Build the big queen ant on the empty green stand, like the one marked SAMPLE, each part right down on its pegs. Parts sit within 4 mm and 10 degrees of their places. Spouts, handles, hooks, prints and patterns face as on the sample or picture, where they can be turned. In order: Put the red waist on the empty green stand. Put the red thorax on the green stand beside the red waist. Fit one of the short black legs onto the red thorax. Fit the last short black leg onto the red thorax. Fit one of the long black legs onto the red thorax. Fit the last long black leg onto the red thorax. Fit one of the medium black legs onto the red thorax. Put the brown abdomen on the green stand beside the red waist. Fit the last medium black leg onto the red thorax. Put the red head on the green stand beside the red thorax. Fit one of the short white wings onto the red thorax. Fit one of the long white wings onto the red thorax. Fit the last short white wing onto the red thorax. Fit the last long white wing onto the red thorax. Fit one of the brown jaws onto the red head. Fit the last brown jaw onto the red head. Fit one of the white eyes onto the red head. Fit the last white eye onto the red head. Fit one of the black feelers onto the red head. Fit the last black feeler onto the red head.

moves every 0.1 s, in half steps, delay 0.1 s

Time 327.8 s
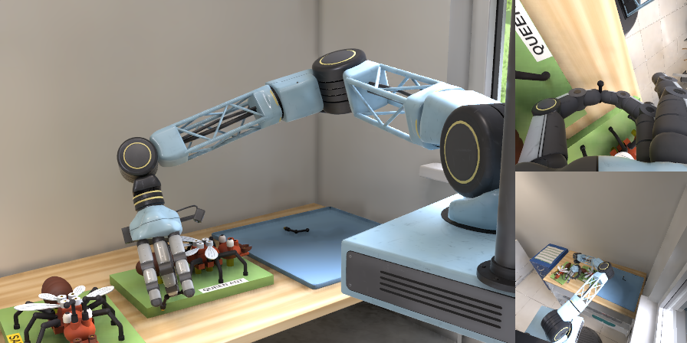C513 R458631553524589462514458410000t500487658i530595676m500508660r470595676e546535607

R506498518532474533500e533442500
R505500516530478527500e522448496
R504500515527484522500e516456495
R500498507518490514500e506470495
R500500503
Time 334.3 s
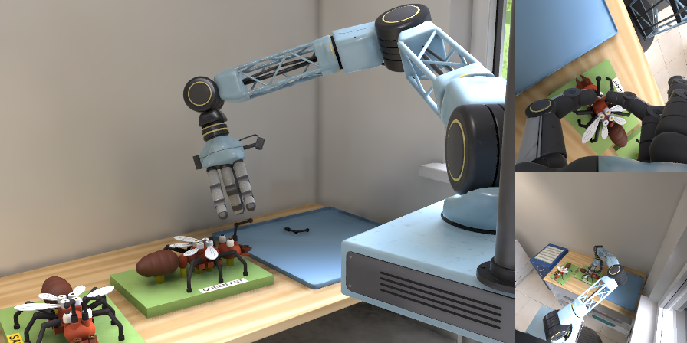C513 R489608610527592471499470405015t500480658i530618663m500518660r470617663e580513610

hold
hold
R504488509r500501499
R513478520500498503500
R529490548503494508500e535502504
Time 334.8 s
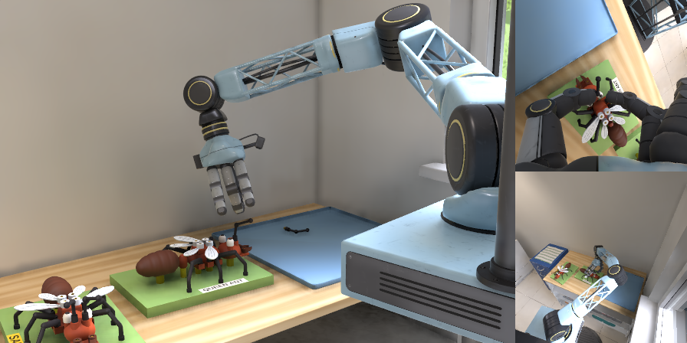C513 R489607610527592471499470405015t500480658i530624657m500518660r470624657e580513610

R543514575503490510500e552518509
R553534595502486513500e557526510
R558542604504486515500e557530510
R561544605505486514500e556534508
R562546606507486512500e555536506
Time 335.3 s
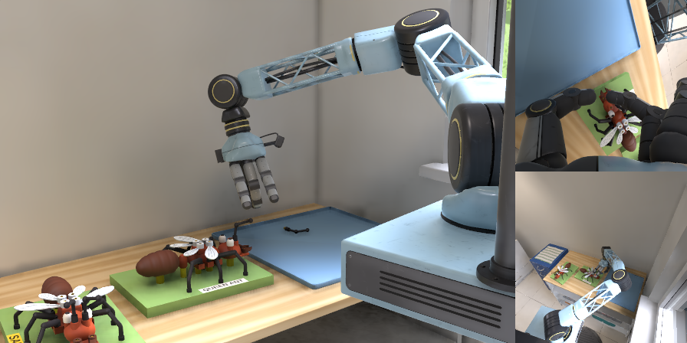C513 R500611629521595475511472405015t500480658i530624657m500518660r470624657e592517611

R559546606507486512500e549540506
R559546606508486514500e546540505
R559546606508486514500e541538504
R559546606508486514500e535538504
R556542598507486512500e528540504
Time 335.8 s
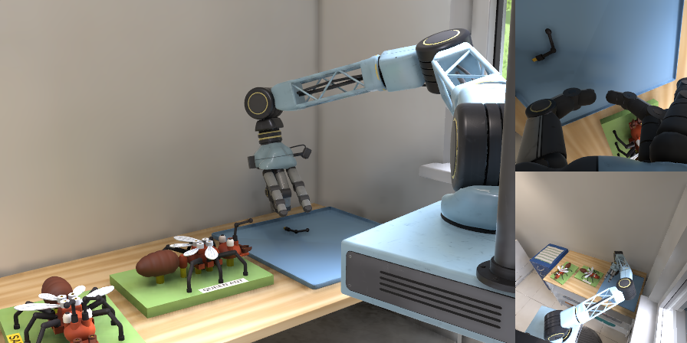C513 R515622656512597481525479406015t500480658i530624657m500518660r470624657e604527613

R549540586507488510500e522540503
R537534567506490508500
R526530548506492505500
R517524532505496504500
R509520518504498502500
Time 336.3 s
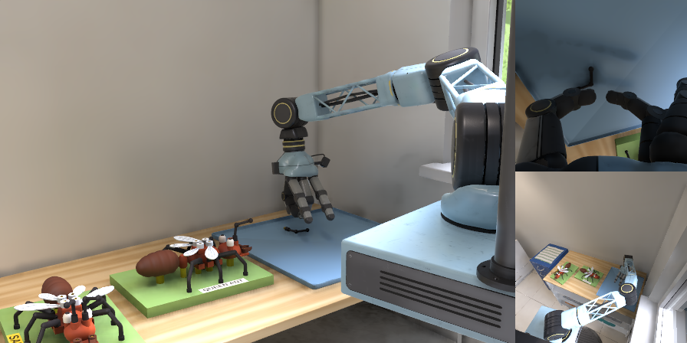C513 R527632676505599486536485408015t500480658i530624657m500518660r470624657e609536613

R504516509
R500512503
R500506500
hold
hold
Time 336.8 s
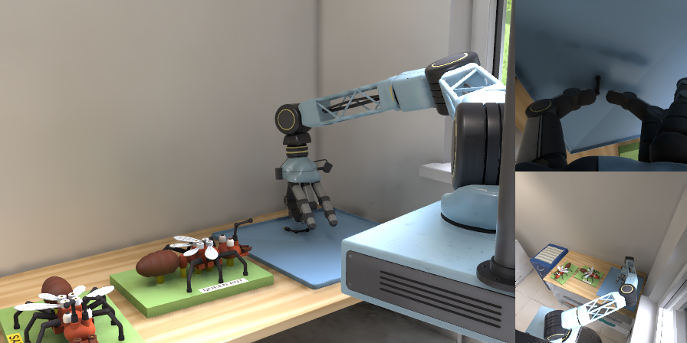C513 R528636679505599488537487408015t500480658i530624657m500518660r470624657e609538613

hold
hold
R500516500
R500530500
R500538500
R500532500500498500500e497524502
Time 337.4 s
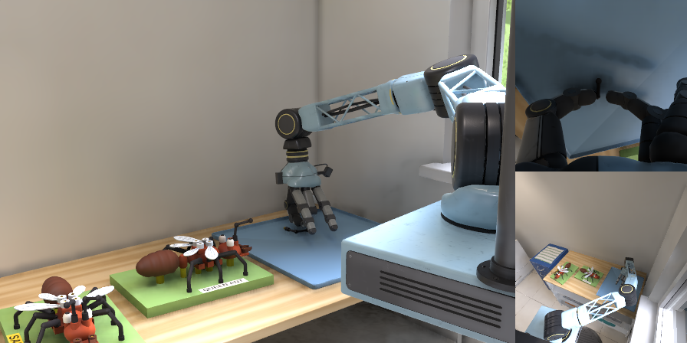C513 R528640679505599488537487408015t500480658i530624657m500518660r470624657e609540614

R500518500
hold
hold
Rt500501501m500498500
R500502500t500504501m500495500
Rm500495500
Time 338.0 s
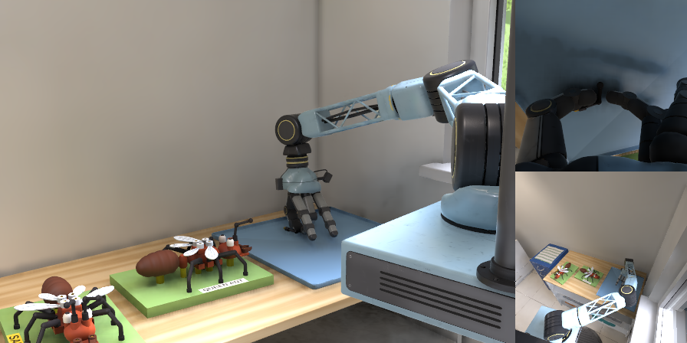C513 R528643679505599488538487408013t500481657i530624657m500517660r470624657e608543614

Rt500504501m500495500
Rt500504501m500495500
Rt500503500m500495500
Rt500504500m500495500
Rt500504500m500499500
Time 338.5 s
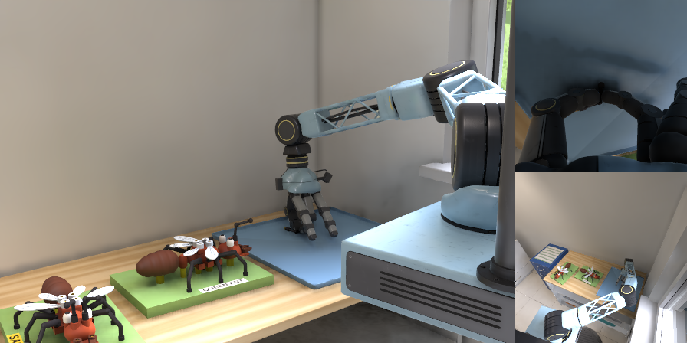C513 R528643679505599488538487408000t500486658i530624657m500510661r470624657e608543614

Rt500502499i500498502m500495497r500498502
Rt500501498i500496504r500496504
Rt500502498i500495505m500492496r500495504
Rm500493497r500495504
Ri500499501
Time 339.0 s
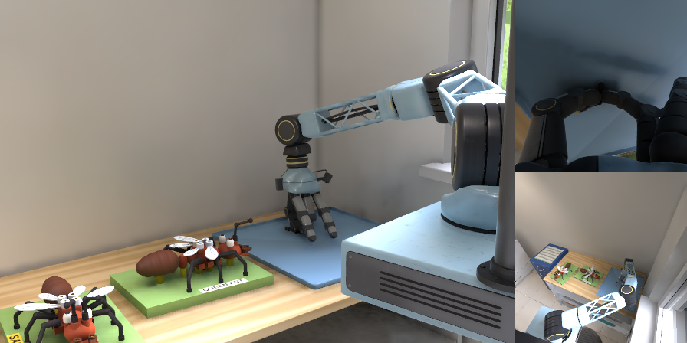C513 R528643679505599488538487408000t500487657i530621661m500509660r470620661e608543614

hold
hold
R500472500r500499501
R500438500
R500398500e508444494
R498380494i500499501r500498501e511440492
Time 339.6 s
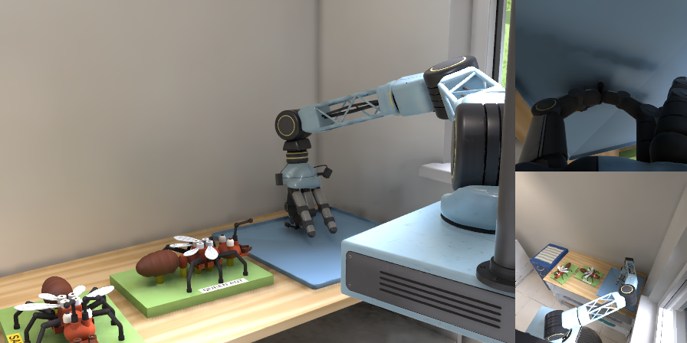C513 R528637679505599488538487408000t500487658i530621661m500508660r470618663e609539613

R488378477497502500500t500504498m500493496r500497502e507434490
R474390452495504496500e493432490
R457416422491508492500t500505497i500498501m500492495r500498502e486446491
R445442399490510490500e476458495
R437466385487512490500t500506497i500499501m500490494r500497502e470468497
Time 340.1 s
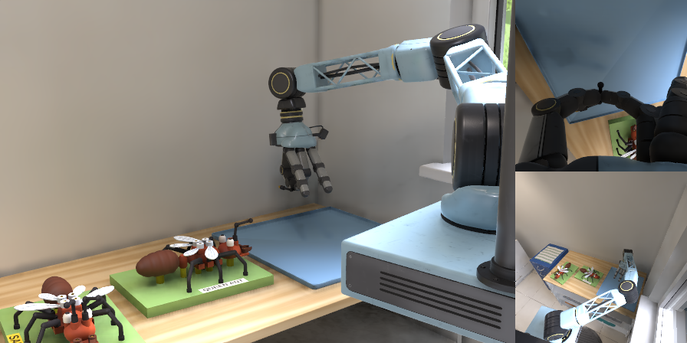C513 R523610670507599485535484408000t500487658i530619662m500508660r470615665e610523611

R435478379486512488500i500495504m500489494e462474499
R433490377486512488500e456484501
R433496377488512487500t500507496i500498502m500488493r500498501e453488500
R435496376488512487500t500508495i500499501m500487492r500498502e448490501
R435498376488512487500e444494502
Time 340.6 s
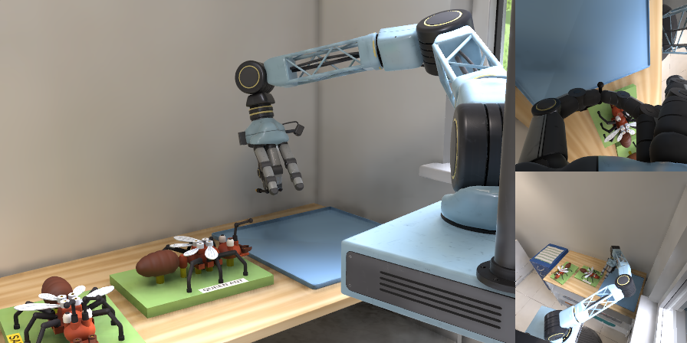C513 R507604640514596475523472407000t500487658i530614666m500508660r470611667e601516610

R433500377486512488500t500509495i500499500m500486491r500497502e441500502
R433500377486512488500t500510494m500485490r500498501e438502501
R433498377488512487500e434502499
R433498377489512486500m500483490r500498501e430502497
R433500377489512486500e426506495
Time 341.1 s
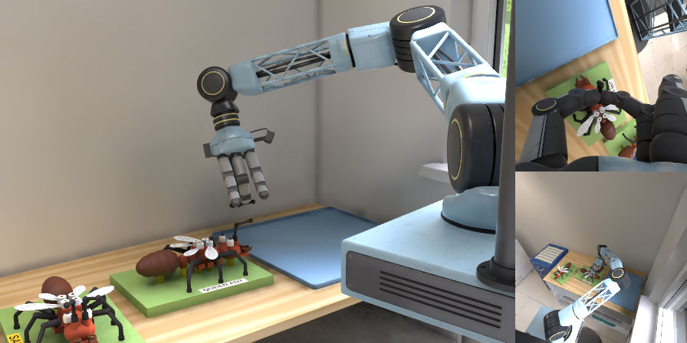C513 R490603609522591464509461408000t500487658i530609669m500508660r470609669e586514610

R433500377488512487500t500511493i500505497m500482488r500496502e425508493
R435500376488512487500e424510492
R433500377489512486500t500512492i500504497m500481487r500497502e420514490
R433508377489512486500e413522487
R435520379490510487500t500513492i500499501m500480486r500497502e414526485
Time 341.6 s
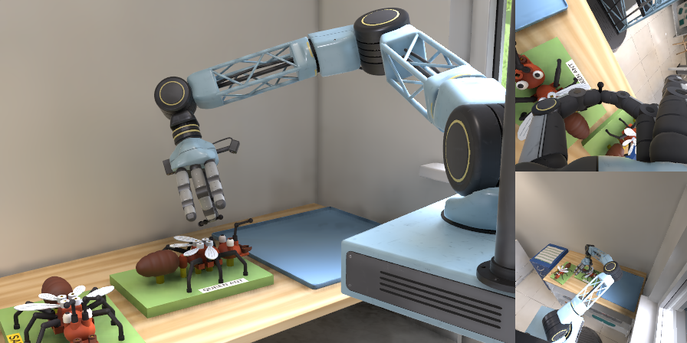C513 R474602578529584454494453412000t500487658i530612667m500508661r470605671e566515609

R439538385490510487500t500514491i500496502m500479485e411540484
R443554393492510486500e415550483
R454580415493508490500i500497502m500478484r500497501
R467596440495506494500t500515490i500494503m500477483r500497501
R484590469i500493504m500476483r500497501
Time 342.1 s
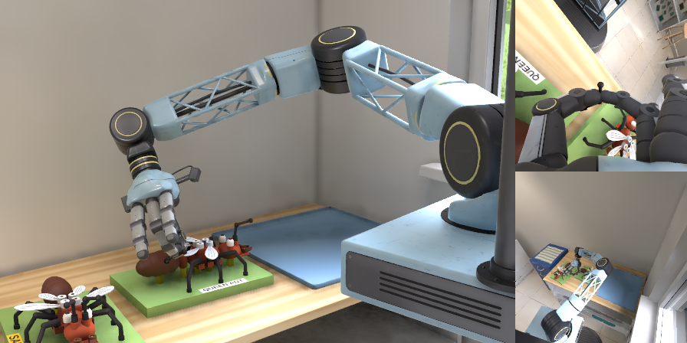C513 R458613550535576446481449416000t500487658i530609669m500508661r470601673e544525604

R493574488e483548500
R499552498t500516489i500494503m500475482r500498501
R501538502
R500524500i500495502m500474481r500497502
R500516500500500500500i500496502
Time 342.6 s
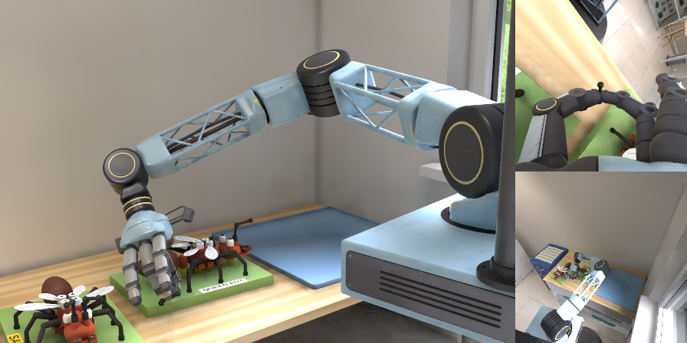C513 R456631546535575444479448417000t500487658i530600674m500508661r470598675e538536604

R500508500
hold
hold
R500500500
hold
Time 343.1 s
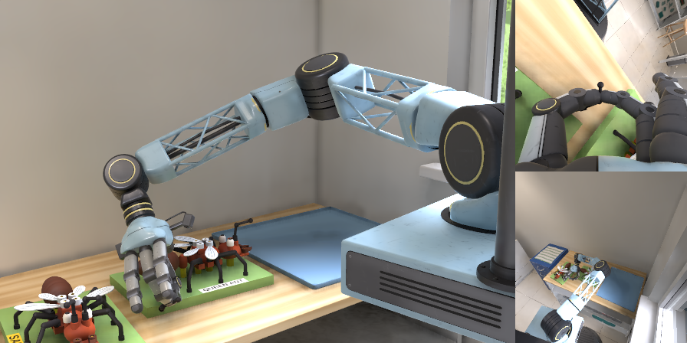C513 R456633546535575444479448417000t500487658i530596676m500508661r470596676e538537604

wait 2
R498496511501496504500
R500492523504492512500
R504490529509480526500
R512488526516470535500e545460514
R512490523523466540500
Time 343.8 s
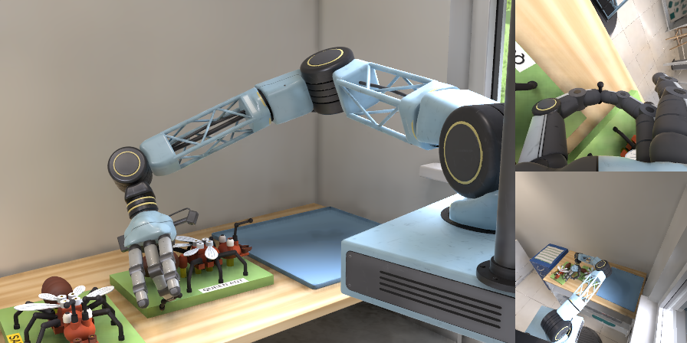C513 R457632550531581451494450414000t500487658i530596676m500508661r470595676e540535605

R512492523527466540500
R508496521532470536500
R507498520532474533500e532436496
R503500518532478529500e522444493
R504500515527482522500
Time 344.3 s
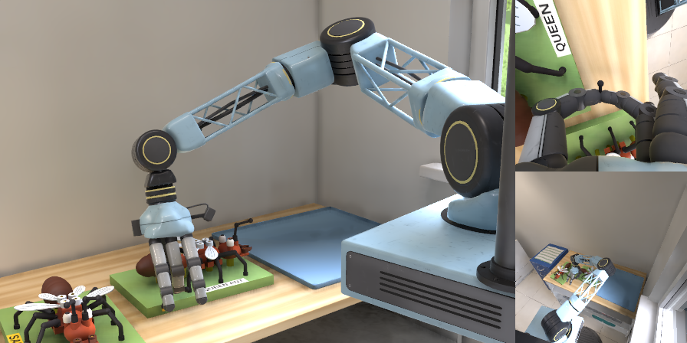C513 R459631556512597480531477407000t500487658i530596676m500508661r470595676e550520606

R502500509518488514500
hold
R500500503
hold
hold
